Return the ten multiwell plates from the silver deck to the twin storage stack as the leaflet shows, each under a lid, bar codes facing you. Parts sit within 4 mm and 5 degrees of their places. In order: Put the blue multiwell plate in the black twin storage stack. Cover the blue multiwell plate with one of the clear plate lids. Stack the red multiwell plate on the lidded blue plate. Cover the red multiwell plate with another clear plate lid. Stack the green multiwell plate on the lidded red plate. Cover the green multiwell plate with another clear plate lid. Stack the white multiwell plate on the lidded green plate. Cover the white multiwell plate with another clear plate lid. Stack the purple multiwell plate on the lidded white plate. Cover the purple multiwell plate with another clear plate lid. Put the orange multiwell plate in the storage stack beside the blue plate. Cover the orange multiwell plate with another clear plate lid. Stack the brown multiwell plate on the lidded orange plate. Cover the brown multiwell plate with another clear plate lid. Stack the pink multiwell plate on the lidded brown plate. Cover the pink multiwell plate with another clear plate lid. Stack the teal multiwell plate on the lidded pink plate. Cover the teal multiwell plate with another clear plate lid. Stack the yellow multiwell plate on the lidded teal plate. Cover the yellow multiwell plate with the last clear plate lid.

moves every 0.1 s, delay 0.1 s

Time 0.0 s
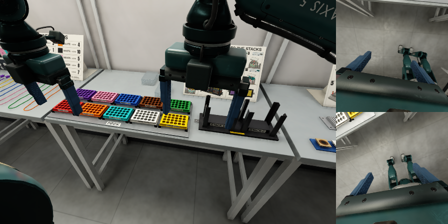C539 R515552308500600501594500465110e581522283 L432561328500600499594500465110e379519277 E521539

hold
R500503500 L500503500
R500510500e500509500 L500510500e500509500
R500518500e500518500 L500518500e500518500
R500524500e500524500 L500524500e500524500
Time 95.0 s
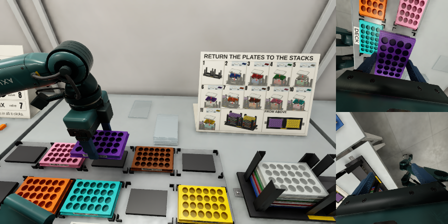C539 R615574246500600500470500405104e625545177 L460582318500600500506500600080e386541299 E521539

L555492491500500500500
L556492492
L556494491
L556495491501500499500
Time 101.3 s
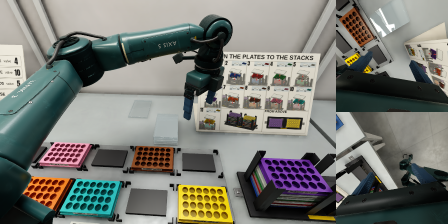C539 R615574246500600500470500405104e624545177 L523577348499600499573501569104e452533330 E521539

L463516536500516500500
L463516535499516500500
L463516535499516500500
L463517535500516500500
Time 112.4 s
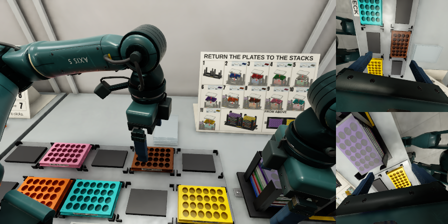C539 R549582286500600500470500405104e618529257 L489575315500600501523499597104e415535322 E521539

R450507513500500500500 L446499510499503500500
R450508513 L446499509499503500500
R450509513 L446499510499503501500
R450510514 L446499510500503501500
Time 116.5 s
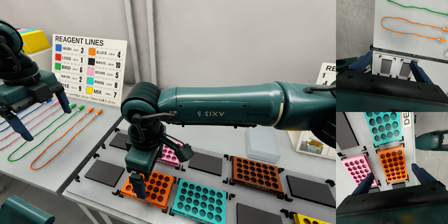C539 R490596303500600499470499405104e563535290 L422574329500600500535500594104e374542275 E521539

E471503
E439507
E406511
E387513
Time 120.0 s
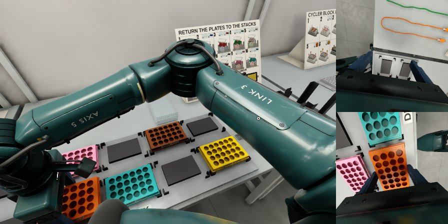C543 R447599280500600500536500407080e512535317 L376573258500600500469500595104e373540186 E482543

R548485521
R550489522499500499500
R550490522
R550490523
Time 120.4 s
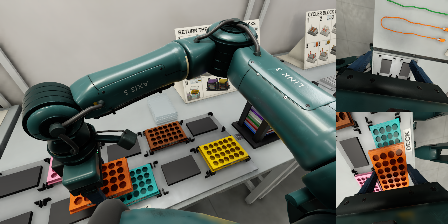C543 R469590290500600500536500407080e537530326 L376573258500600500469500595104e373540186 E482543

R551490523
R551490523
R551490522
R550490522
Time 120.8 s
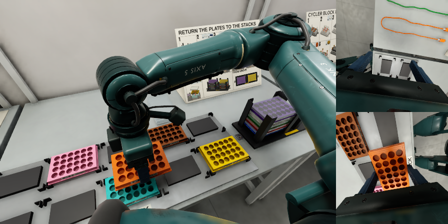C543 R487587298500600500536500407080e556529328 L376573258500600500469500595104e373540186 E482543

R550490523
R550490523e560501482
R551490523e559499476
R551490523500500500500
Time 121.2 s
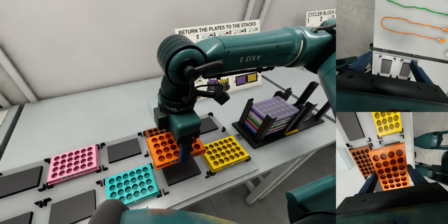C543 R511582309500600500536500407080e588530320 L376573258500600500469500595104e373540186 E482543

R551491523
R550491523
R551492523
R551494523
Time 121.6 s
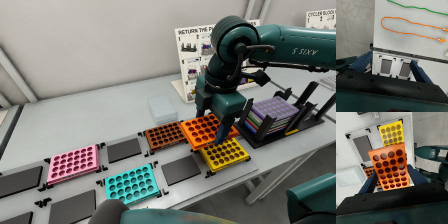C543 R529578317499600500536500407080e604532310 L376572258500600500469500595104e372540186 E482543

R551495523
R551496523
R551497523
R551497523
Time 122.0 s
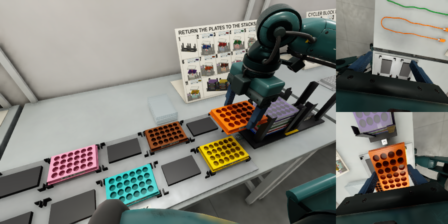C543 R554576327500600499536500407080e619537292 L376572258500600500469500595104e373540186 E482543

R551498523
R552499523
R552500523
R551500523
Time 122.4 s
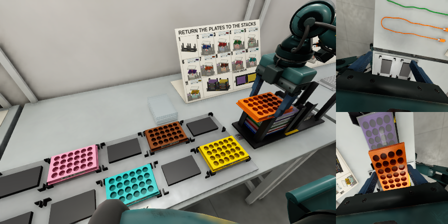C543 R573575336500600499536499407080e623539285 L376572258500600500469500595104e372540186 E482543

R551500523
R551500524
R551500523
R551500523501500499500
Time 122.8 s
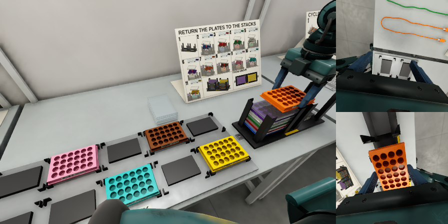C543 R597575346500600499536499407080e625540281 L376572258500600500469500595104e372540186 E482543

R550500523
R547500523
R543500521
R532500516
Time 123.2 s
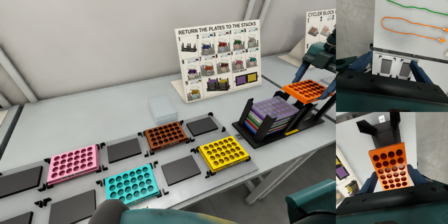C543 R618575355500600499536499407080e623539285 L376572258500600500469500595104e372540186 E482543

R521500511e496495508 Le500501500
R512499507
R507499505
hold
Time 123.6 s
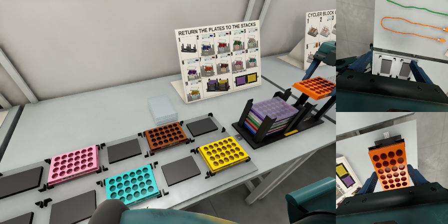C543 R626576359500600500536500407080e622539287 L376573258500600500469500595104e372541186 E482543

R501500501
hold
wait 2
R498504500
R497509499
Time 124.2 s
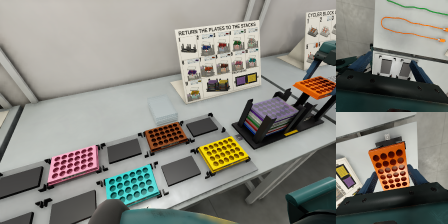C543 R627576360500600500536500407080e622539287 L376573258500600500469500595104e372541186 E482543

R498511498
R499510499
R499509500
R499511501
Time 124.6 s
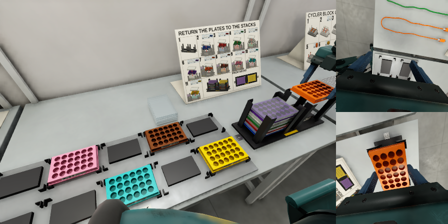C543 R626580359500600500536500407080e622540286 L376573258500600500469500595104e372541186 E482543

R500519500
R501528500
R501536499
R500538500
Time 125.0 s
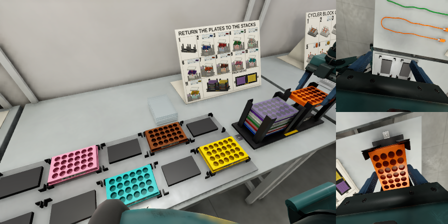C543 R626588359500600500536500407080e623541286 L376573258500600500469500595104e372541186 E482543

R500533500
R500525500
R500516500
R500509500
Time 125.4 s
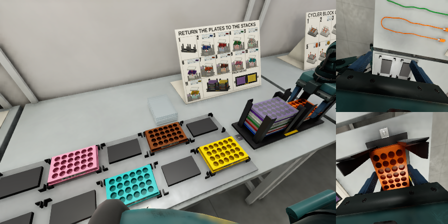C543 R626603359500600500536500407080e623542285 L376573258500600500469500595104e372541186 E482543

R500504500
hold
hold
R500500500500500500524
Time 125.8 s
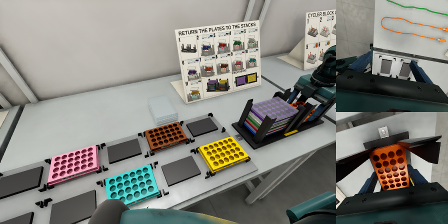C543 R626604360500600500536500407080e623542285 L376573258500600500469500595104e373541186 E482543

hold
hold
hold
R500500500
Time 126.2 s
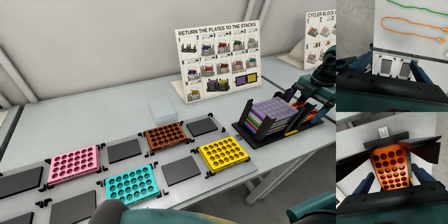C543 R626604359500600500536500407104e623542285 L376573258500600500469500595104e372541186 E482543

hold
R500494500
R500484500
R497472500500497500500
R492464501500492500500
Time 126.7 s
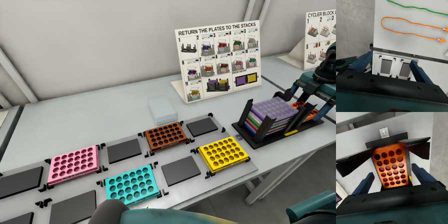C543 R626600359500600500536500407104e623542285 L376573258500600500469500595104e372541186 E482543

R484459502500487500500
R477456502500485500500
R470457503500484500500
R463462504499484500500
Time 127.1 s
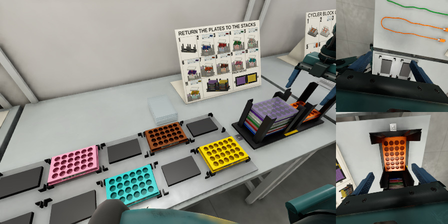C543 R618582360500600501553500415104e623541286 L376573258500600500469500595104e372541186 E482543

R455471505499483500500
R450479505500483500500
R448485505500484500500
R446490505500484501500
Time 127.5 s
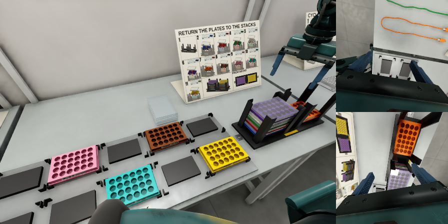C543 R599571362501600501572500431104e619539292 L376573258500600500469500595104e372541186 E482543

R445494505499484501500e484495521
R445497505499484500500e482494522
R445498505500484500500e479494524
R445499505500484501500
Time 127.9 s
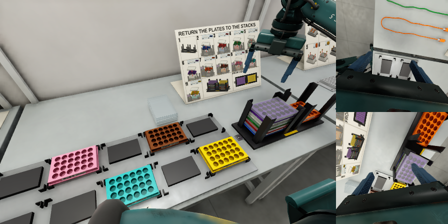C543 R573568364501600500588499452104e610536304 L376573258500600500469500595104e372541186 E482543

R445500505500484501500
R445503505500483500500
R446505505500483500500
R446508506500484501500
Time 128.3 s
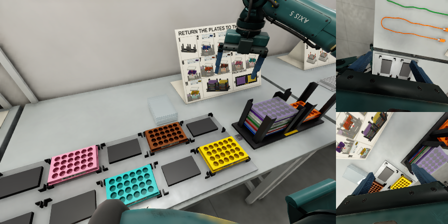C543 R553569366501600500596499472104e602536312 L376573258500600500469500595104e372541186 E482543

R447511505500484501500
R447514505500484500500
R448517505501484500500
R449519505501484500500
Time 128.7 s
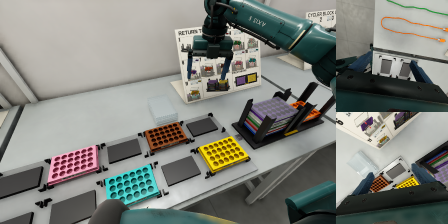C543 R531573369500600500600500495104e587536321 L376573258500600500469500595104e372541186 E482543

R450521504500484500500e464503512
R450522504500483501500
R453522505501484501500
R457523504501485500500
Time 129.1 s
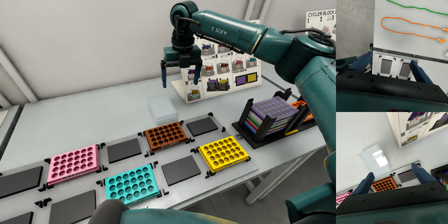C543 R507583371500600500598500522104e567538328 L376573258500600500469500595104e372541187 E482543

R465520503500488500500
R475514502500492500500
R485508502501495501500
R491505501
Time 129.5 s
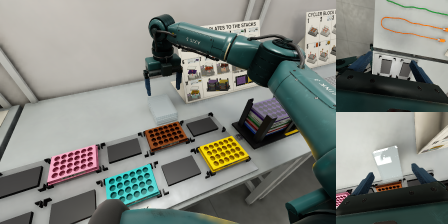C543 R496589372500600500594500534104e557541329 L376573258500600500469500595104e372541187 E482543

R495503501500499500500
hold
hold
hold
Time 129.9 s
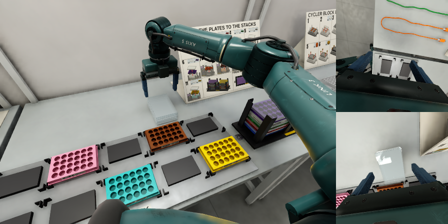C543 R494590372500600500593500536104e555541329 L376573258500600500469500595104e372541187 E482543

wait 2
R501510494500501500500
R502521489500502500500
R502527490500502500500
R501524494500502500500
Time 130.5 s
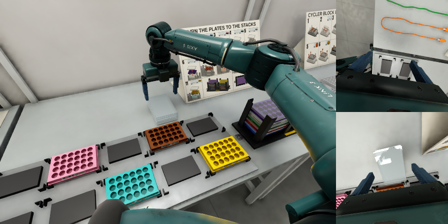C543 R495595370500600500594500535104e557543329 L376573258500600500469500595104e372541187 E482543

R500518497
R500512498
R500506500
hold
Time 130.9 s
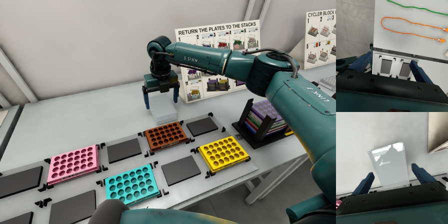C543 R495603368500600500594500533104e558548329 L376573258500600500469500595104e372541187 E482543

R500500500
hold
R500500500500500500472
R500500500
hold
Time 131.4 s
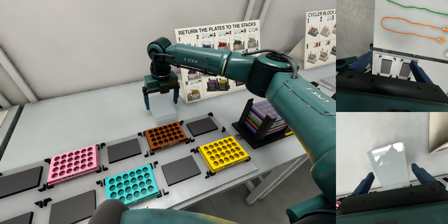C543 R495603368500600500594500533101e558548329 L376573258500600500469500595104e372541187 E482543

hold
hold
hold
R500498500
R501488500
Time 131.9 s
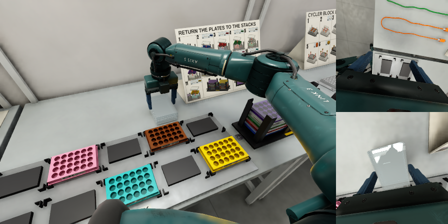C543 R495603368500600500594500533085e558548329 L376573258500600500469500595104e372541187 E482543

R504476500500501500500
R513470499500506500500
R525471498500512500500
R540476498500516500500
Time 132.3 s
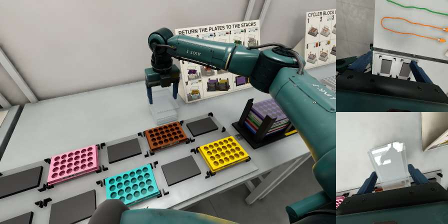C543 R497595368500600500595500530085e561544329 L376573258500600500469500595104e373541187 E482543

R551481497499518500500
R556483497499519500500
R556484497500519500500
R556485496500518500500
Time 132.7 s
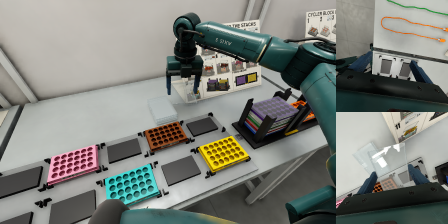C543 R517586367500600500600500505085e578541325 L376573258500600500469500595104e372541187 E482543

R555485496499518500500
R555485497499519500500
R556486497499519499500
R557486496500519499500
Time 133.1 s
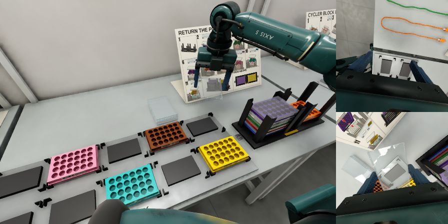C543 R540580365499600500597501478085e595539316 L376573258500600500469500595104e372541187 E482543

R556487496500519500500
R557488496500519500500
R557490497500519500500
R557494497500519499500
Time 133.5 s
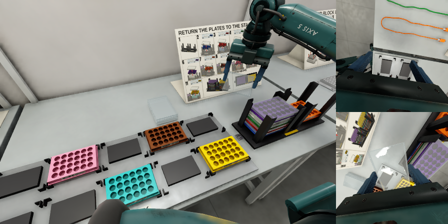C543 R567574363500600500586501448085e611538303 L376573258500600500469500595104e372541187 E482543

R558499497499519499500e519498476
R558502496500519500500
R558503496500519500500
R558505496500518499500
